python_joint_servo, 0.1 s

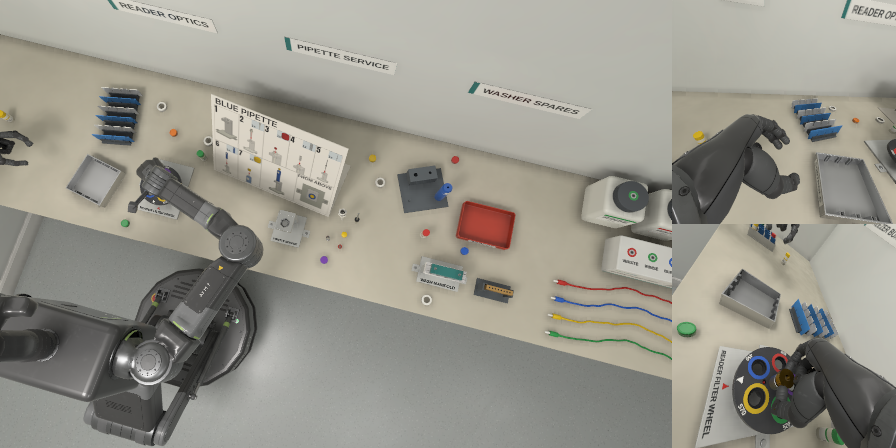R joints 89 22 -96 93 79 -46 10, 488 53 67, -1 -1 -100, 44 90 -1, 10, tips 17 29 106, 17 65 107, 7 43 67, -10 40 61, -21 40 54. L joints 83 94 -89 97 129 -36 5, 458 441 142, 14 -66 -74, -98 -20 0, 46, tips 15 -16 124, 23 -77 125, 6 -77 125, -10 -40 66, -21 -39 59. Torso joints 255. Base. Camera 274 -586 1357, 18 4 -98, 26 -97 0
right.servo_j([1.560, 0.379, -1.673, 1.618, 1.379, -0.810, 0.181])
right.gripper.move(0.010)
right.move_thumb(0.017, 0.029, 0.106)
right.move_index(0.017, 0.065, 0.107)
right.move_middle(0.007, 0.043, 0.067)
right.move_ring(-0.010, 0.040, 0.061)
right.move_little(-0.021, 0.040, 0.054)
left.servo_j([1.450, 1.642, -1.558, 1.689, 2.250, -0.623, 0.094])
left.gripper.move(0.046)
left.move_thumb(0.015, -0.016, 0.124)
left.move_index(0.023, -0.077, 0.125)
left.move_middle(0.006, -0.077, 0.125)
left.move_ring(-0.010, -0.040, 0.066)
left.move_little(-0.021, -0.039, 0.059)
torso.move(0.255)
base.move(0.000, 0.000, 0.000)

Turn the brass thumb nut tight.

right.servo_j([1.556, 0.361, -1.673, 1.732, 1.017, -0.969, 0.815])
right.gripper.move(0.000)
right.move_thumb(0.019, 0.045, 0.098)
right.move_index(0.021, 0.048, 0.099)
right.move_middle(0.007, 0.043, 0.064)
right.move_ring(-0.010, 0.041, 0.058)
right.move_little(-0.021, 0.041, 0.052)
left.servo_j([1.452, 1.644, -1.555, 1.691, 2.247, -0.626, 0.099])
left.move_middle(0.006, -0.078, 0.125)
left.move_ring(-0.010, -0.041, 0.065)
left.move_little(-0.021, -0.039, 0.060)
torso.move(0.254)
